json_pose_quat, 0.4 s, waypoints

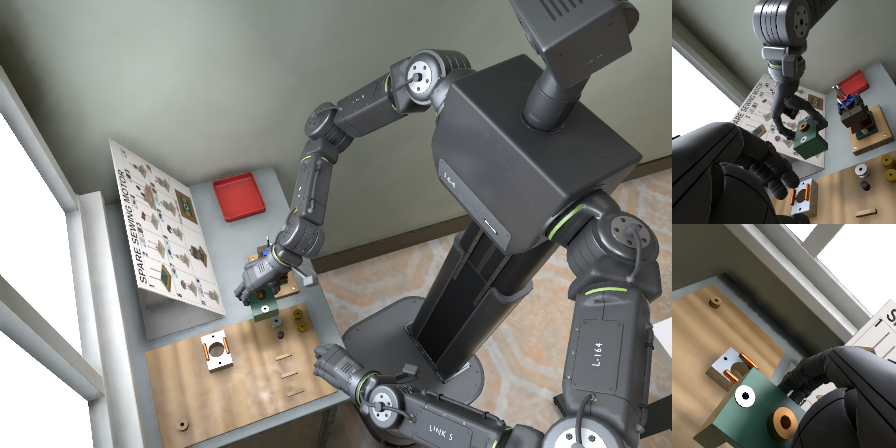R 477 -165 177, 0 0 -100, 98 -18 0, 51, tips 13 9 104, 20 72 105, 5 72 105, -9 35 47, -18 35 43. L 441 65 256, 7 -29 -96, -24 92 -29, 19, tips 12 -24 104, 20 -55 105, 5 -55 105, -8 -34 56, -18 -33 50. Base. Camera 661 303 1220, -34 -44 -83, -85 52 8
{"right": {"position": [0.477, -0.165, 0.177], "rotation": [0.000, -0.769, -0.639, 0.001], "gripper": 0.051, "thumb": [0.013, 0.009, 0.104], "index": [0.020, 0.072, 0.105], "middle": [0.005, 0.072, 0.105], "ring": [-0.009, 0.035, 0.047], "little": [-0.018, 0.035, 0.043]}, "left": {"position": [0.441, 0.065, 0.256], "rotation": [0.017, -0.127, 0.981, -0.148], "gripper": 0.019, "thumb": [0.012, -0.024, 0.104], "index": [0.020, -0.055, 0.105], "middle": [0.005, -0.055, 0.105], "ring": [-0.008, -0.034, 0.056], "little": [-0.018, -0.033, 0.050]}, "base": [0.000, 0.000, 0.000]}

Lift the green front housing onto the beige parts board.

{"right": {"position": [0.515, -0.145, 0.089], "rotation": [0.000, -0.769, -0.640, -0.001], "gripper": 0.036, "thumb": [0.015, 0.032, 0.100], "index": [0.019, 0.058, 0.104], "middle": [0.005, 0.061, 0.103], "ring": [-0.009, 0.035, 0.048], "little": [-0.018, 0.035, 0.042]}, "left": {"position": [0.442, 0.065, 0.255], "thumb": [0.012, -0.023, 0.104], "little": [-0.018, -0.033, 0.051]}}
